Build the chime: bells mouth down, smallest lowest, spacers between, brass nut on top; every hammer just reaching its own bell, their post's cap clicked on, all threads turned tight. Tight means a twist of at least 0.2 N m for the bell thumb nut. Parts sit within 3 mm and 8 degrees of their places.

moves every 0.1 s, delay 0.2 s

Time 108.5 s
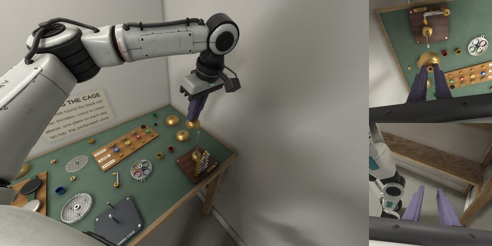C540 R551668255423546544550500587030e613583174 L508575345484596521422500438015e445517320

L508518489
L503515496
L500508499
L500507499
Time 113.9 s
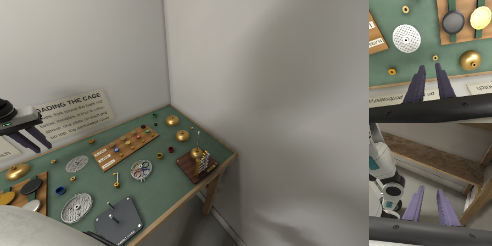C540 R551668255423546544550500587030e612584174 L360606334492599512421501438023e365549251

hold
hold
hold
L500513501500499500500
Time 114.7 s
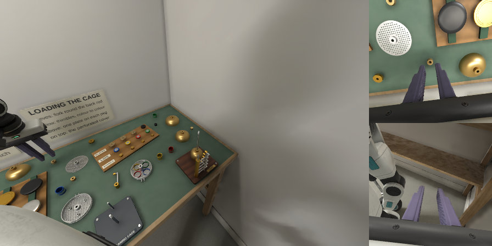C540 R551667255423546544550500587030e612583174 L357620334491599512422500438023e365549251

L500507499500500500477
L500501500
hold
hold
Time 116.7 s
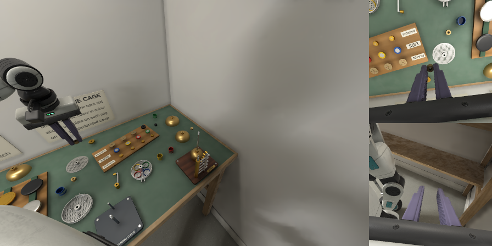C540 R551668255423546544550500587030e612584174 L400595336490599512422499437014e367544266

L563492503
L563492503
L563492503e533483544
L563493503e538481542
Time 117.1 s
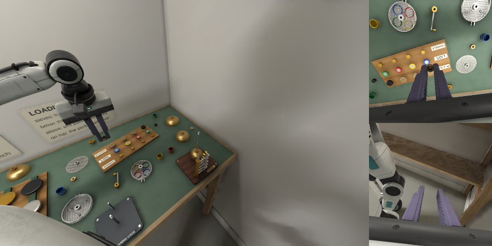C540 R551668255423546544550500587030e612584174 L428592337490599511422499437014e375537285

L563492504e542481539
L563492503e547482536
L563492503
L563492503
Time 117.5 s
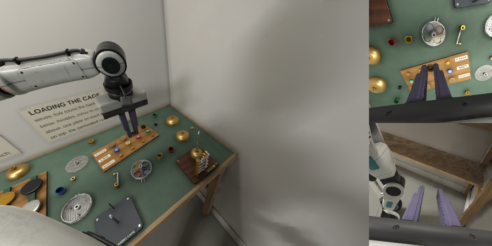C540 R551668255423546544549500587030e612583174 L455588339490599511422499437014e392529304

L563492503
L563492504
L561492504e557490512
L553493502e549490506
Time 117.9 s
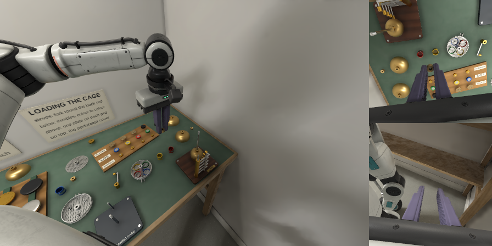C540 R551668255423546544550500587030e612583174 L483584340490599511422499437014e416523317

L542494502
L527496502
L515498501
L507499501
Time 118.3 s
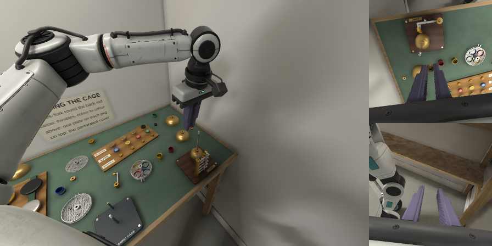C540 R551668255423546544550500587030e612583174 L506581341490599511422499437014e439519321

hold
hold
hold
L504500493
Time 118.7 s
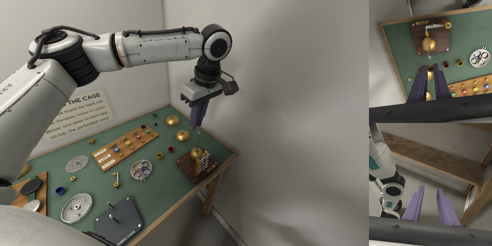C540 R551668255423546544550500587030e612583174 L510581341491599511422500437014e443519321

L509501487
L507503490
L502505496
L500508500
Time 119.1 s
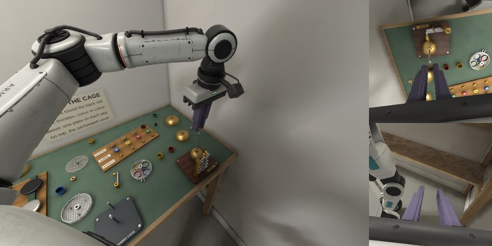C540 R551668255423546544550500587030e612584174 L513581338491599512422500438014e444519320

L500509500
L500506500
hold
hold
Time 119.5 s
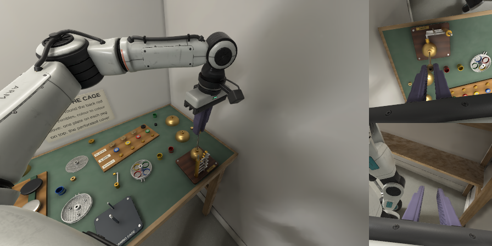C540 R551668255423546544550500587030e612583174 L513584337491599511422500438014e445521321

L500515500
L500530500
L500539500
L500540500e501516503
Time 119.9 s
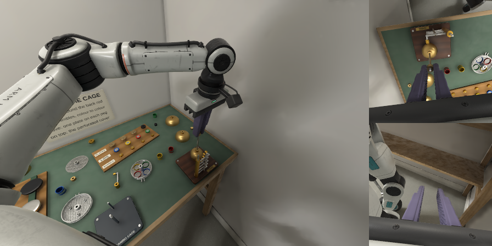C540 R551668256423546544550500587030e612583174 L513589337491599512422500438014e445522321

L500537500
L500530500
L500518500
L500507500500500500510
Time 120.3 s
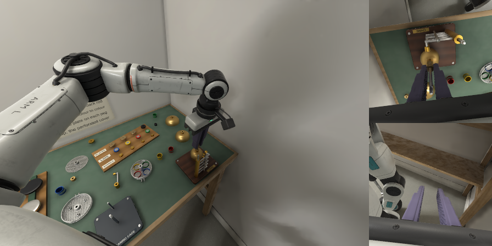C540 R551668255423546544550500587030e612583174 L513605337490599511422500437014e445529323

L500502500
hold
hold
hold
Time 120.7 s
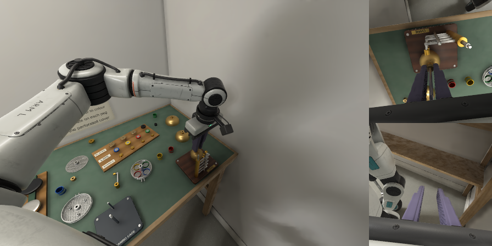C540 R551668256423546544549500587030e613583174 L513608338490599512422500437014e445532323

hold
L500496500
L500480500
L500460500
L500445500e499472495
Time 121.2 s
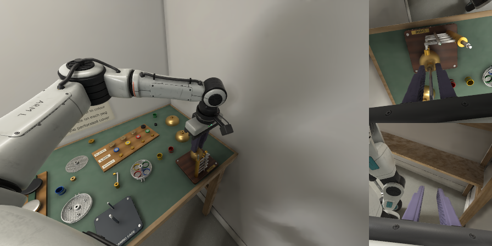C540 R551668255423546544550500587030e613583174 L513608337490599511422500437024e445532323

L498439499500501500500e499470494
L492442496499505499500e492474494
L483453493497510498500e478480494
L466482486494521497500e459499497
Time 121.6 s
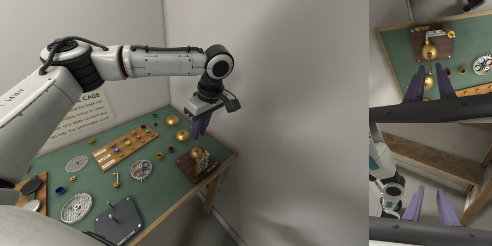C540 R551668255423546544550500587030e612583174 L513586337491599512421500438024e444522321

L452509479492530497500e440518497
L444523476490534497500e436524492
L443524475489535498500
L443524475488535500500
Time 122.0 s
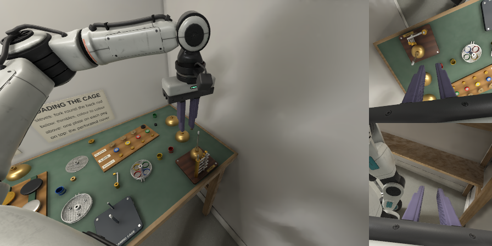C540 R551668255423546544550500587030e612584174 L499577332498600506407500463024e427521319

L442524475488534501500
L441524475489534503500
L440524475489535504500
L440523476489535506500
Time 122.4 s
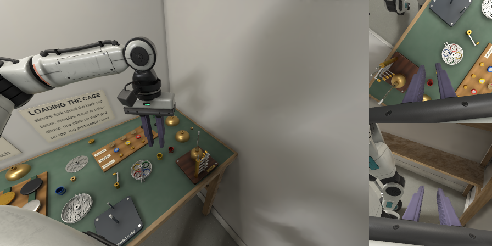C540 R551668255423546544550500587030e612584174 L474587321499600490401500515024e402531312

L441525477490534507500
L448533480492529507500
L458540485495523506500
L476537492497514504500
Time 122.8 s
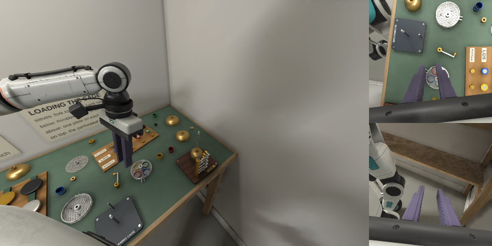C540 R551668255423546544550500587030e612584174 L448597311484597480421500562024e388537301

L491529497499506502500
L499516499
L500505500500500500500
hold
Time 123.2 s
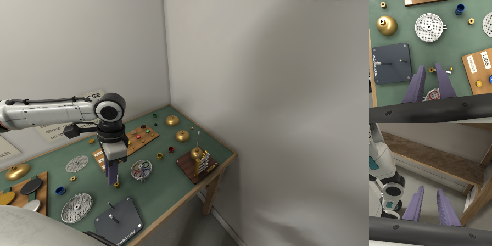C540 R551668255423546544550500587030e612584174 L436612307474594479438500578024e383542297

hold
L501510500e501498502
L501519500
L501522500
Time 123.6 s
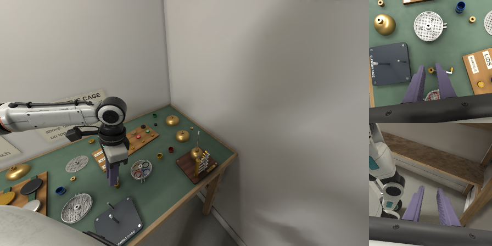C540 R551668255423546544550500587030e612584174 L436613307474594479438500578024e383542297

L500520500
L500513500
L500506500500500499475
L500502500
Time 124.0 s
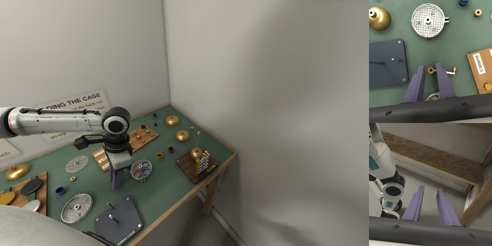C540 R551668255423546544550500587030e612584174 L437622307474594479438500578024e384544298

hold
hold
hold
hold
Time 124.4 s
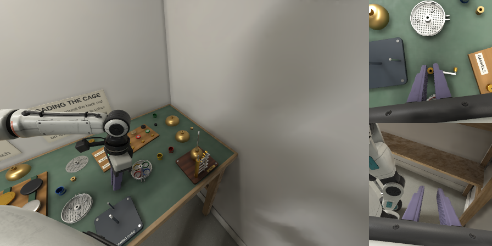C540 R551668255423546544550500587030e612584174 L437624307474594479438500578014e384544298

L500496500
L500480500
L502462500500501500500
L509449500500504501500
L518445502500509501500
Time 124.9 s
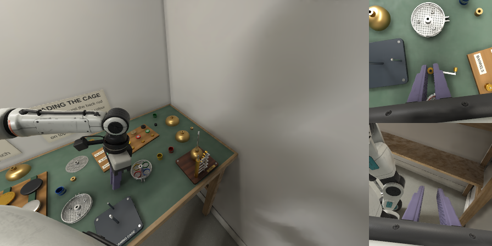C540 R551668255423546544550500587030e612584174 L437620307475595479438500578013e384543297

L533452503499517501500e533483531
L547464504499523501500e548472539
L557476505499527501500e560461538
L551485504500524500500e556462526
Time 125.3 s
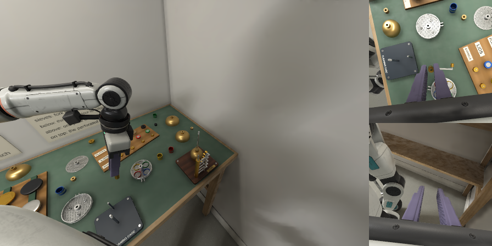C540 R551668256423546544549500587030e613584174 L445598307472595484450500586009e391537304

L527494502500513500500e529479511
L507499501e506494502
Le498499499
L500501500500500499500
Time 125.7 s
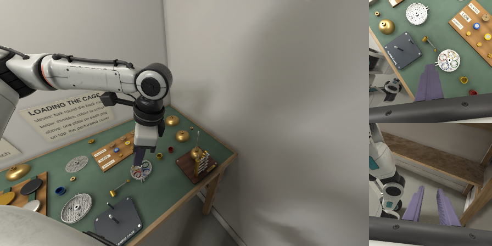C540 R551668256423546544550500587030e612584174 L464591309467594493479499598000e411524315

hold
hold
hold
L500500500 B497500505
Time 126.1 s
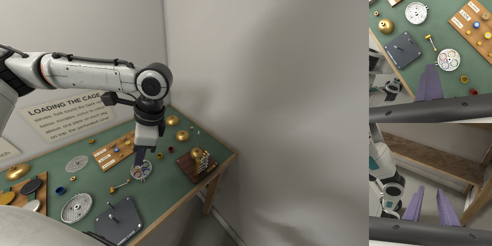C540 R551668256423546544550500587030e612583174 L464591309468594493480500598000e411523315

B490500518
B480499535
R499499500 B472499550
L498499498 B466498560
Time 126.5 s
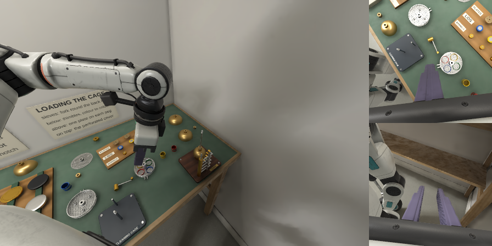C540 R551668255423546544549500587030e612583173 L464591309468594493479500598000e411523314

B463498564
B463498564
R500500500 B467498558
B474499547
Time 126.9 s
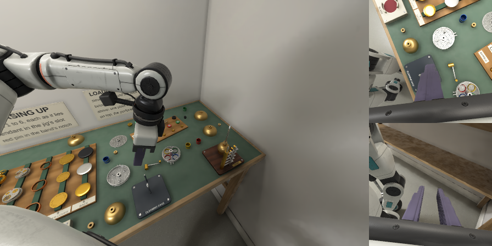C540 R551668256423546544549500587030e612584173 L464591309468594493479500598000e414523319

B482499532
L501501502 B492500515
R501500500 L502501501
R501501500
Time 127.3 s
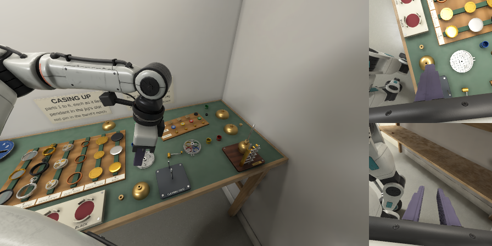C540 R551668256423546544550500587030e613584174 L464591309468595493479500598000e412523316

hold
hold
L507503508501485496532
L515507518503470493500
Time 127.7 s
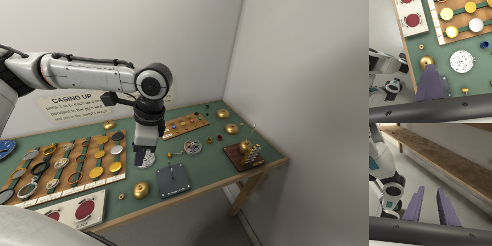C540 R551668256423546544549500587030e612584174 L464591309468594493479500598000e411523315

L518509524504463492500
L519510526506460491500
L520509528508459492500e493502497
L520509528509459493500e496500498
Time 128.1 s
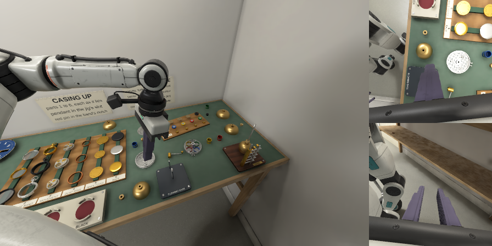C540 R551668256423546544550500587030e612584174 L470594317482597486439500580001e409525314

L520510529510459495500e499500500
L518513530510459496500
L516523528510460498500
L514532525510464499500
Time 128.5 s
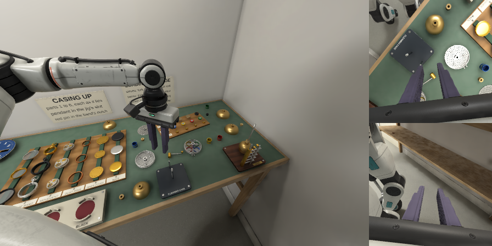C540 R551668256423546544550500587030e612584174 L479598329498600494404499529032e408526314

L509533516507478500500
L503528507503491500500
L500517501
L500506500
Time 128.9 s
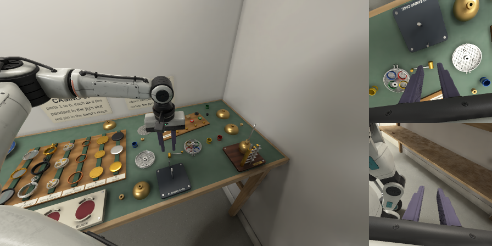C540 R551668256423546544550500587030e612584174 L484613338499600504401499485032e413531317

hold
hold
L500512500
L500524501501500499500e501506501
L500528501
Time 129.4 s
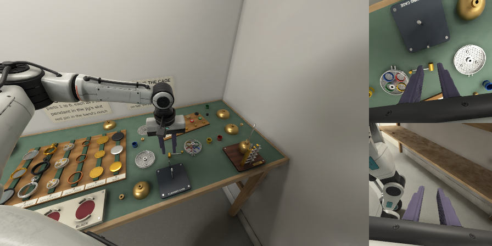C540 R551668256423546544550500587030e612584174 L484614338499600505401500485032e413532317

L500523501
L500515500
L500507500500501500468
L500502500
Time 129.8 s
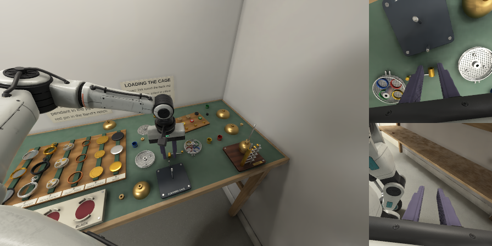C540 R551667256423546544550500587030e613583174 L484624339500600505401500485032e414535318

L500501500500500500500
hold
hold
hold
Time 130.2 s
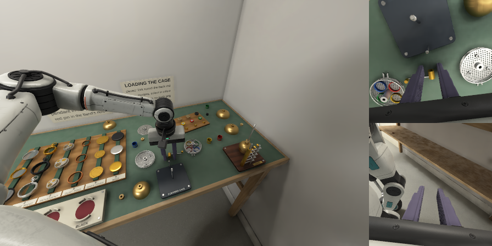C540 R551667256423546544550500587030e613583174 L484626339500600505401500486019e415536318

L500499500499499500500
L501495499493496499500
L502490498486493497500
L502487498481490495500
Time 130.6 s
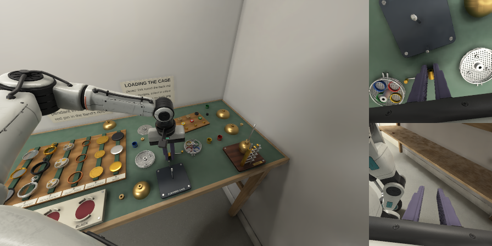C540 R551667256423546544550500587030e613583174 L484626339500600503401500484014e415536318

L503487498478487494500
L503489498476486493500
L503491498476486491500
L503493499477486490500
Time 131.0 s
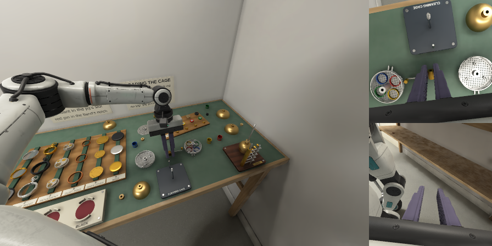C540 R551667256423546544550500587030e613583174 L485621338509596474405500468014e415538319

L502496499478487489500
L503498499479487487500
L502500500479486486500
L501501500480486486500
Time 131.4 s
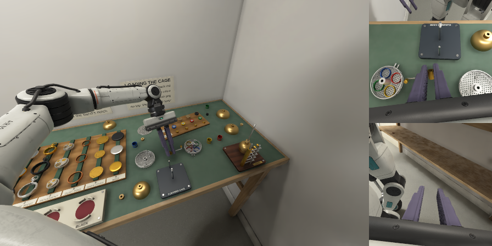C540 R551667256423546544550500587030e613583174 L486618337531579447414500449014e416546319

L502503500481486485500
L502504500482486483500
L501504500483487483500e503536490
L500505500490492490500e503528492
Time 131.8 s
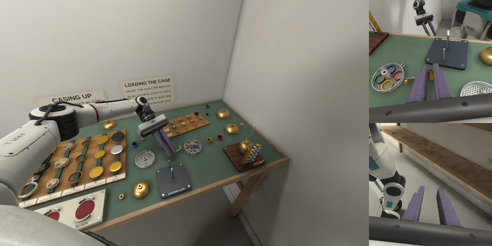C540 R551667256423546544550500587030e613583174 L487619337559551437427500432014e416557317

L500506499e503514497
L501504500500500500500e503506499
L501503500500500500516e503504500
Le502503500
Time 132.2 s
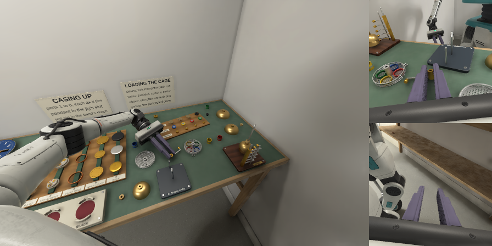C540 R551668256423546544550500587030e612584174 L487621337571535438434500425014e417569314

L500500500
hold
hold
L500496500501500502500
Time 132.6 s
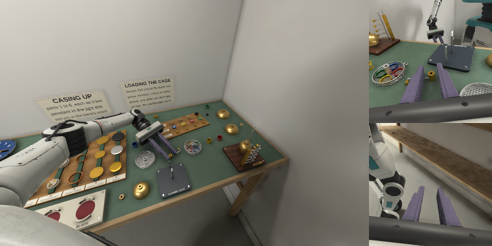C540 R551668256423546544550500587030e612584174 L487622337571534438434500425030e418570313

L500491500504500505500
L499488501510500511500
L498488501516500517494
L497489502521500524500
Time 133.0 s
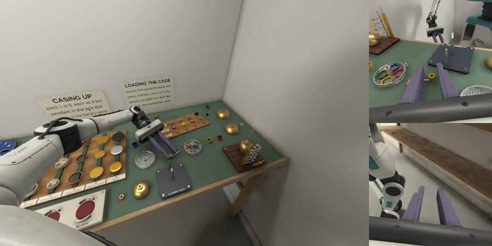C540 R551668256423546544549500587030e612584174 L487619337567545441434500425030e411565313

L497491502524500528500
L497493502526500530500
L497496502526500530500
L497498502525500529500e515472511
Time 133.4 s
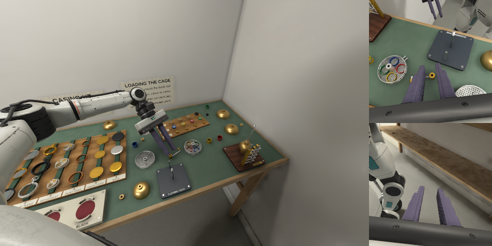C540 R551668256423546544549500587030e612584174 L486615338545580460434500425024e404554312

L498499502523500526500
L498499503517500519500
L499500502511500512500
L499500501505500506500
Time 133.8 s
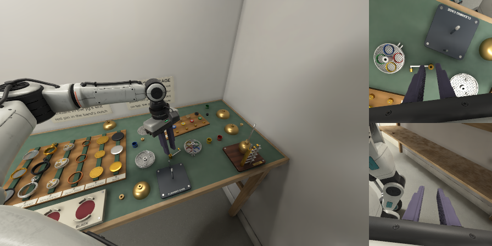C540 R551668256423546544549500587030e612584174 L485614339508599494434501425024e408542316

hold
L500500500500500500500
hold
L500502500
L500511499
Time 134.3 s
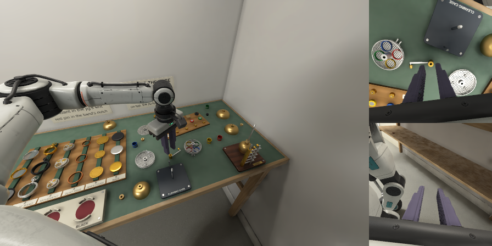C540 R551668256423546544550500587030e612584174 L485614340500600501434501425024e413540318

L500520499499500500500
L500523499
L500521500
L499514500
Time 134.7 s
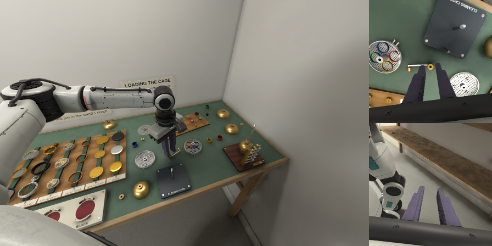C540 R551668256423546544550500587030e612584174 L485620339500600500434500425024e413542318

L500506500500500500476
L500502500
hold
hold
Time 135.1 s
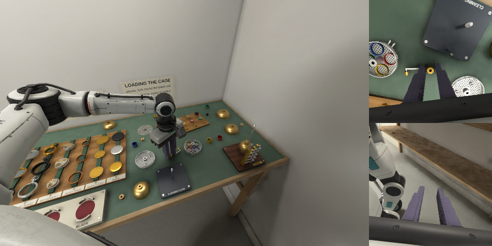C540 R551668256423546544550500587030e612584174 L485625339500600500434500425024e414545318

hold
hold
L500496500
L500479500
Re500500500 L502459500e499481500
